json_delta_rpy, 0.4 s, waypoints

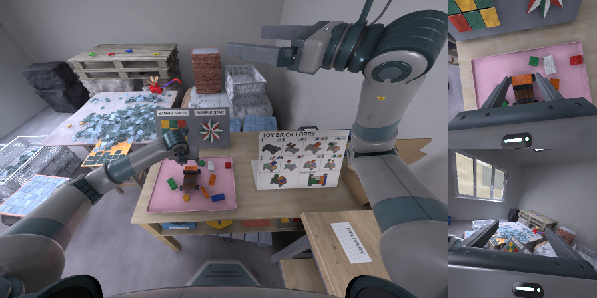R 552 -60 630, 64 76 -7, 77 -64 9, 128. L 603 175 96, 34 1 -94, 3 -100 0, 73. Head 0 47. Camera 135 1 712, 68 0 -73, 0 -100 0

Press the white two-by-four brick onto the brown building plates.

{"right": {"position": {"x": 0.6, "y": -1.2, "z": -0.4}}, "left": {"position": {"x": 29.0, "y": -76.9, "z": -2.6}, "rotation": {"roll": 0.0, "pitch": 0.2, "yaw": 4.2}, "grip": 0.41}}
